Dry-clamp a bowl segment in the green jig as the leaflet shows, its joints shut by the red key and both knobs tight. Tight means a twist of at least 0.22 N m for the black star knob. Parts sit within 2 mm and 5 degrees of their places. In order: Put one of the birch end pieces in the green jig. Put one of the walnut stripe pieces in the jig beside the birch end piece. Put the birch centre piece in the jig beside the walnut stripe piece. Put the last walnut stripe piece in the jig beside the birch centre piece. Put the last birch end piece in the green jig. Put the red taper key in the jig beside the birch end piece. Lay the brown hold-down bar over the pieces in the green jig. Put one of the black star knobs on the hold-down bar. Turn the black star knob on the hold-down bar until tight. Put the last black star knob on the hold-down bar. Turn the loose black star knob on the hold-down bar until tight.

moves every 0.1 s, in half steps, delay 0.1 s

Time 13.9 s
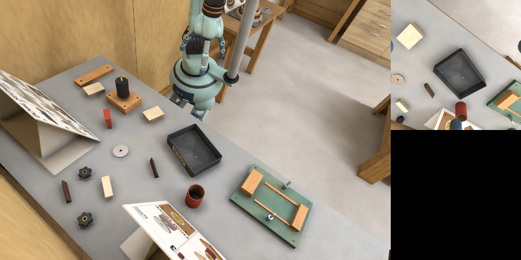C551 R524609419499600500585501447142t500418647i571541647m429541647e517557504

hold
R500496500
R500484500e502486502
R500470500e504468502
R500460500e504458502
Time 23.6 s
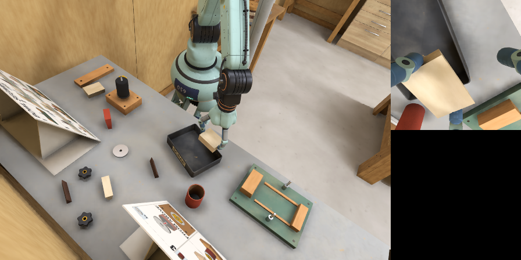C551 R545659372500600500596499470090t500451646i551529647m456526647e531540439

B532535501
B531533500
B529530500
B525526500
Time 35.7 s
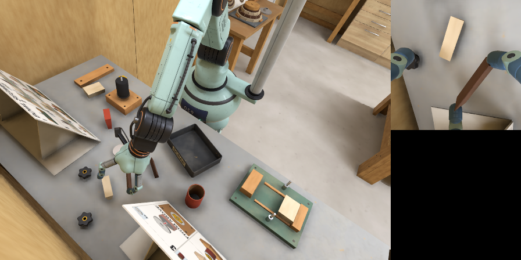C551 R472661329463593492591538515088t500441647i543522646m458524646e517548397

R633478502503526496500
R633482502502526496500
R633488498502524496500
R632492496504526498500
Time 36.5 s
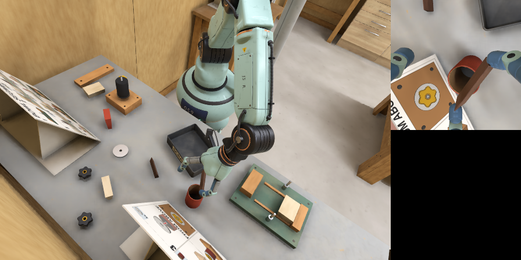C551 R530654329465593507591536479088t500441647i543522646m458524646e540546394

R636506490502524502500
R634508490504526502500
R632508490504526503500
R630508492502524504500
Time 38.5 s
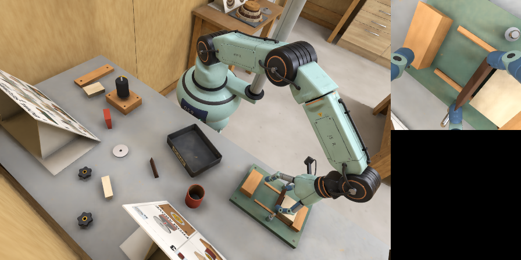C551 R598668324466590526571543444088t500441647i543522646m458524646e577578377

R505532495498502498500
R505526495
R505520495
R507512495
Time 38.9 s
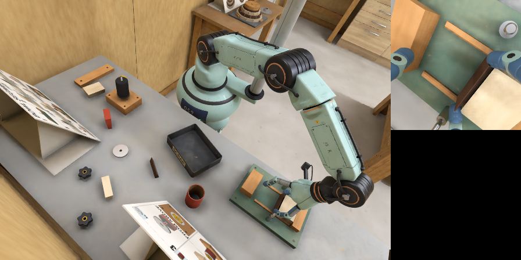C551 R599675323467591526571542443088t500441647i543522646m458524646e578584375

R505506495
R504504498
hold
Ri496503500m503499500
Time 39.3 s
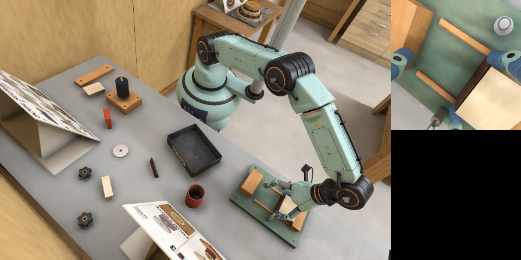C551 R600676322467591525571542443088t500441647i543522646m458524646e579585375

Ri494504500m505499501
Ri496501500m504499500
Ri498501500m502500500
Rt500499500i501500500m500501500
Rt500496500i502501500m498502500
Rt500494500i504503500m496503500
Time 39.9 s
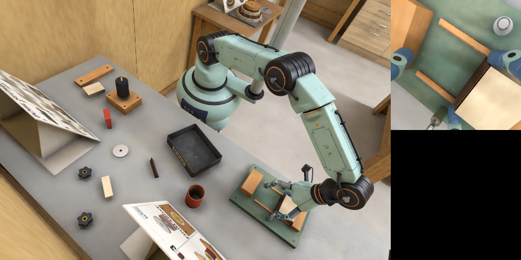C551 R600675322467591525571541443091t500439647i545522647m456523647e579585375

Rt500498500
Rt500502500m497503500
Rt500503500m498503500
Ri502502500
Ri502502500m498504499
Ri503502500
Rm498504499
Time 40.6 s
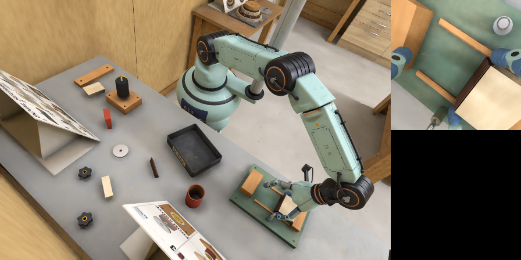C551 R600675322467591525571541443096t500439647i547524646m453526646e579585375

Ri502502500
Rm498502500
Ri502502500
Rm499501501
hold
Ri500501500
Ri499499500
hold
Ri499499500
Rm499501501
R498498500
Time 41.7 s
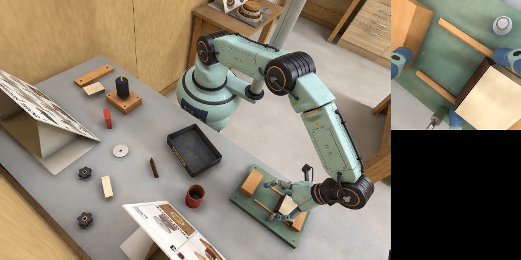C551 R600675322467591525571541442098t500439647i549525646m452527646e579585375

R494478503m499500500
R485456506500500498500i502502500m497501500
R458440519497500494500t500501500i503503500
R429436531495500489500t500502500i502503500m498501500
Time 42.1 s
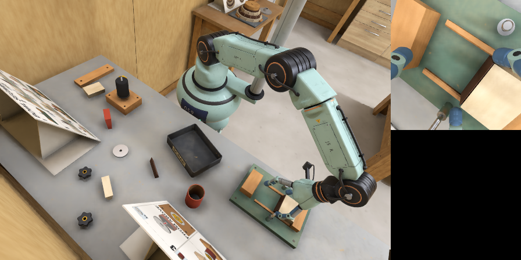C551 R599671323468591525571541443099t500439647i549525646m451528647e577580376

R401446534492498485500i501502500
R383460534492498485500
R374474527494500485500t500501500i500501500
R371482519496502484500
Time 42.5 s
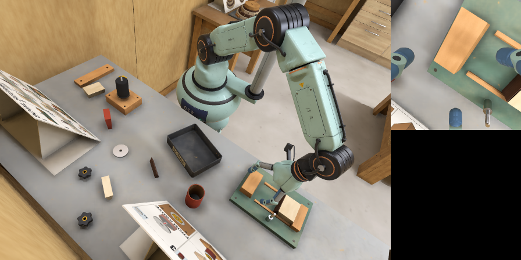C551 R575659331478596518576528441101t500441647i551528647m449529647e556553388

R368488510496502486500
R368494504499502488500
R369498500499502488500
R367498498499502488500
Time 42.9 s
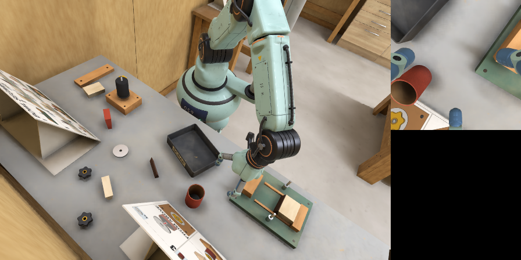C551 R551657333489598517577519440101t500441647i550529647m449529647e543547393

R367498500499502488500
R367500502499502488500
R367502502497502488500
R369502502497502488500
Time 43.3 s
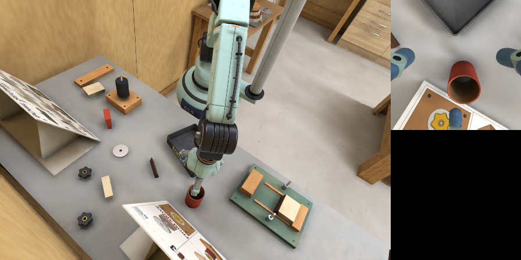C551 R518657333501599515578509438101t500441647i550529647m449529647e525547395

R367502502497502488500
R367506502496500486500
R371510497496500486500
R370512493497500488500
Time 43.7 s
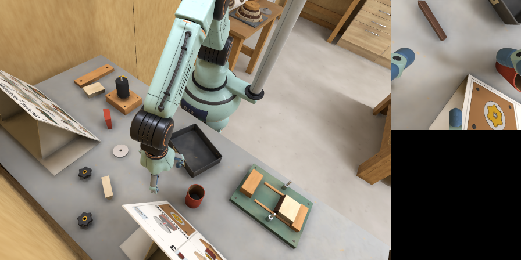C551 R490658333512599513578499437101t500441647i550529647m449529647e510554393

R382516490497500488500
R396518490497498490500
R412520490497498492500
R431522492497500494500
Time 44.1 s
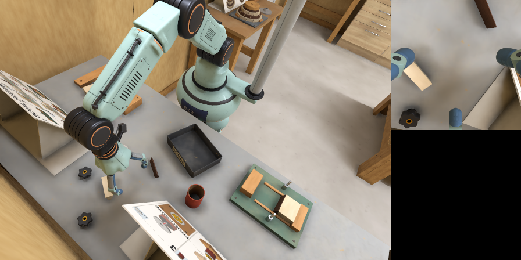C551 R465661331521597511578490438101t500441647i550529647m449529647e496567389

R455526495500500496500
R475524497500500498500
R488516499
hold
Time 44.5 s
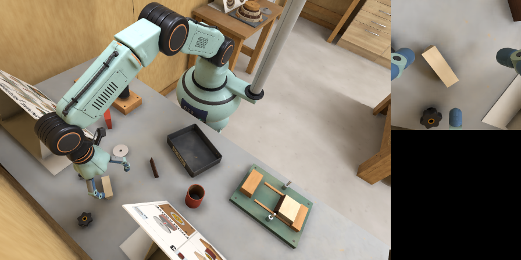C551 R456666330524597510578487438101t500441647i550529647m449529647e491574388

hold
hold
R508518499
R512536501
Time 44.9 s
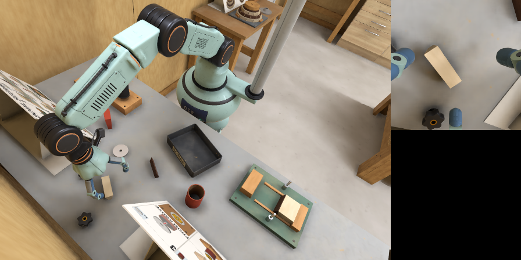C551 R456666330524597510578488438101t500441647i550529647m449529647e491574388

R514546502
R514548502
R512542503
R508530503
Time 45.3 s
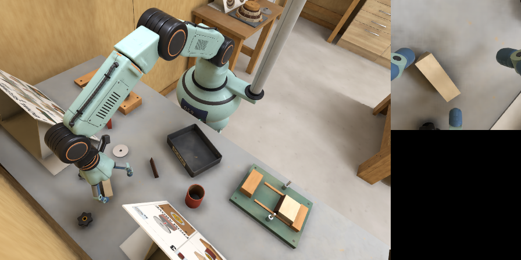C551 R459675331524597510578488438101t500441647i550529647m449529647e491576386

R504516502
hold
R500500500
hold
Rt500510500m509496500
hold
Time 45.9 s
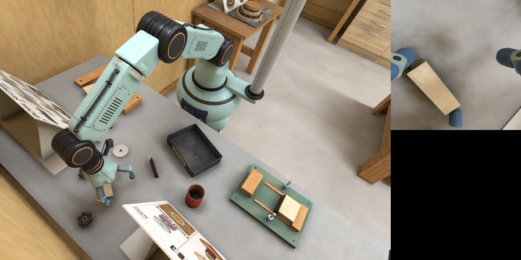C551 R460680331524597510578488438101t500441647i550529647m449529647e491577385

hold
R498500500500500498500m503498500
Rt500505499m504497499
R500500500t500507499m505495499
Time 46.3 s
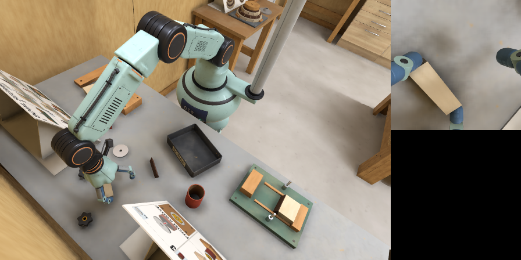C551 R460680331524597510577487438090t500450647i550529647m456526647e491577385

Rt500508498m506493498
Rt500508499m506491499
Rt500508499m507489499
Rt500507500m508487499
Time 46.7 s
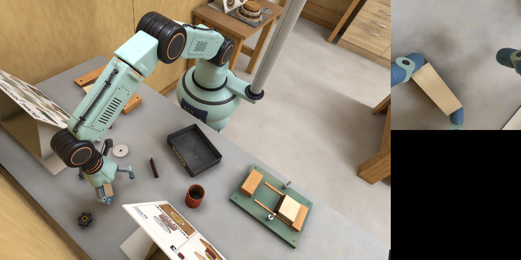C551 R460680331524596510577487438088t500452646i550529647m457526646e491577385

hold
hold
R506478501
R518454502500504502500
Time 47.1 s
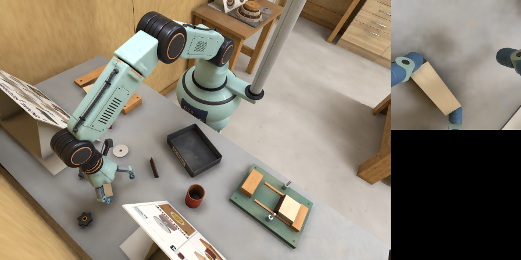C551 R460679331524596510577487438089t500451646i550529647m456524646e491576386

R547442502500514502500
R577442505500522502500
R603450504500526504500
R621458504500530504500
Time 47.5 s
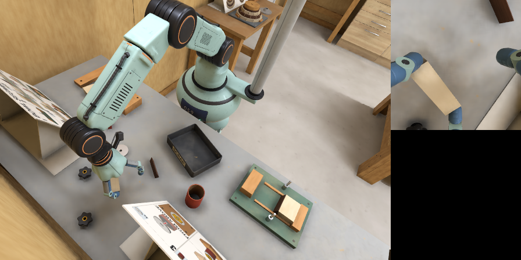C551 R470669331524597507572488431089t500451646i550529647m456524646e498565389

R629464499500532502500
R626466495500530500500
R626468491500528500500
R626470489500526500500
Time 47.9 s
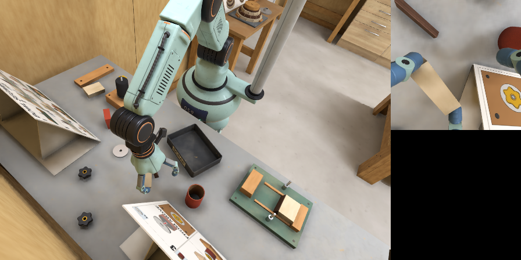C551 R497660331522598502554490417089t500451646i550529647m456524646e513551395

R627474487498526498500
R629480485498526498500
R629488485500524498500
R629494485500524498500
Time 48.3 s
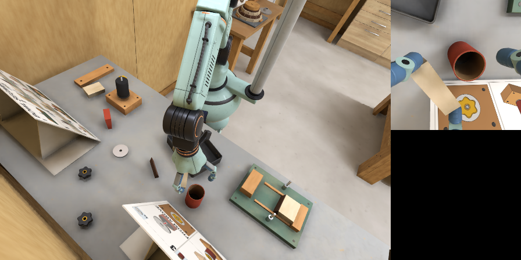C551 R525655328521598497536489408089t500451646i550529647m456524646e525544400

R627502485500524498500
R629510487498524496500
R631512486498524496500
R629512487500522496500
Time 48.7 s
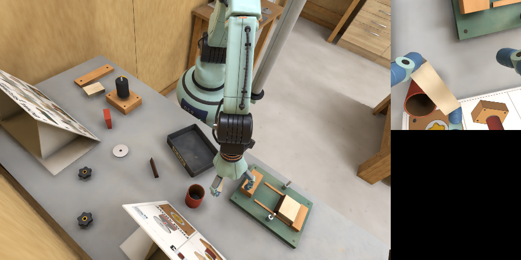C551 R553655325520598492519488402089t500451646i550529647m456524646e536542399

R627510485500522496500
R625508485498522496500
R617506488498522496500
R605508489498520496500
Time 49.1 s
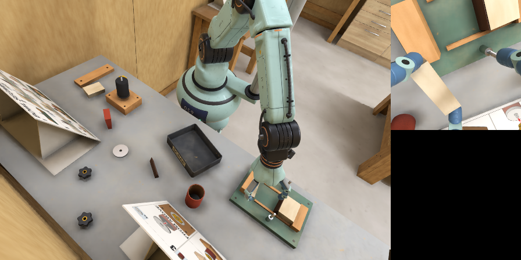C551 R581657322520597488501488401089t500451646i550529647m456524646e547545396

R587510490498516496500
R570514492500512496500
R548518494500508498500
R530518496
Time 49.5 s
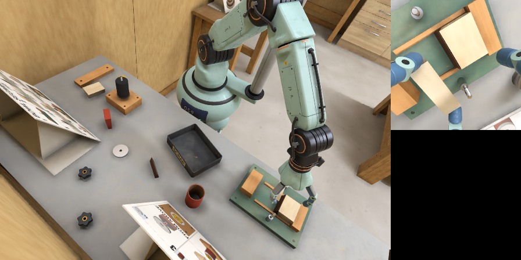C551 R601660320520597485488487402089t500451646i550529647m456524646e557549393

R514512498500502498500
hold
hold
hold
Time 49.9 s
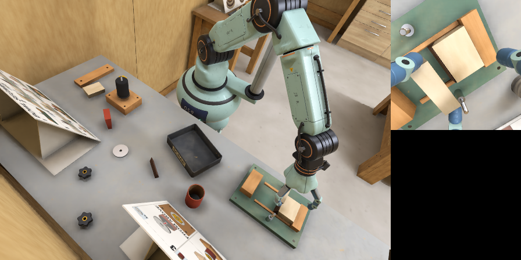C551 R605662319520597484486487402089t500451646i550529647m456524646e559551391

R500514500
R500528500
R500536498500498500500
R500536498
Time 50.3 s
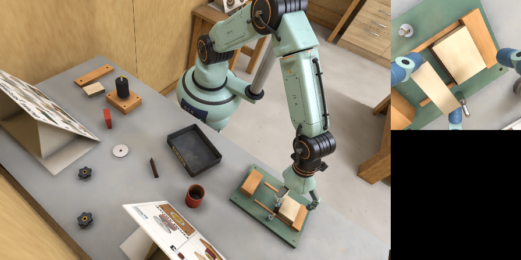C551 R605665319520597484486487402089t500451646i550529647m456524646e560552390

R500534498
R502530498502498500500
R504524498
R504520498
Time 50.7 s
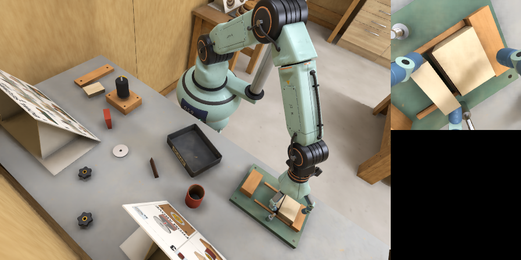C551 R605672319520597485487488402089t500451646i550529647m456524646e561556387

R504514498
R504508498
R502504498
hold
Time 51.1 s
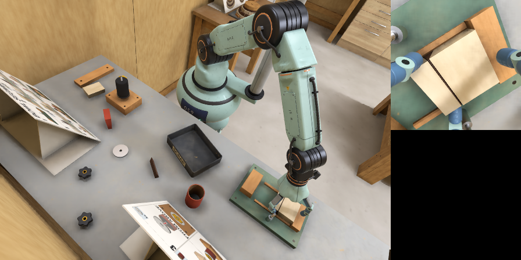C551 R606675318521597485488488402089t500451646i550529647m456524646e562558385

hold
Rt500501500m501500500
Rt500501500m500500501
Rt500498500i502501500m498501500
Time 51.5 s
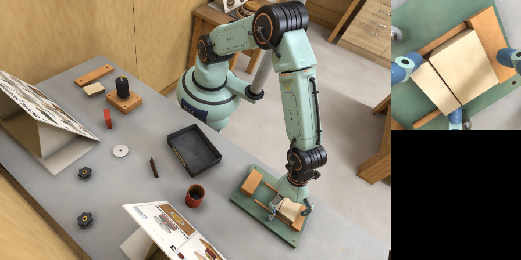C551 R606676318520597485488488402090t500450647i550529647m456525646e562558385

R500496500t500496500i504502500m497501500
R494476503500498500500t500491500i505503500m493503500
R481456506500496500500i501501500
R449450514500488502500t500496500i497499500m496503500
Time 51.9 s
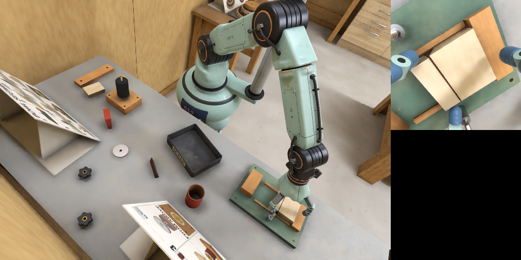C551 R605672318521597486489488401100t500444647i554531647m451527647e561557386

R416454524500480502500m499501500
R393468533500474502500
R378480537498470502500i499499500
R374484537500468502500
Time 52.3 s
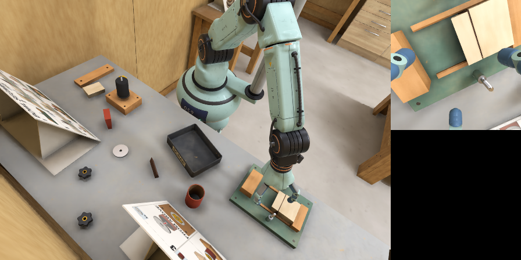C551 R582663325522597488507487401101t500442647i551530647m449529647e548546395

R374482537500468502500
R374480539500468502500
R372480540500468502500
R372484538500468500500
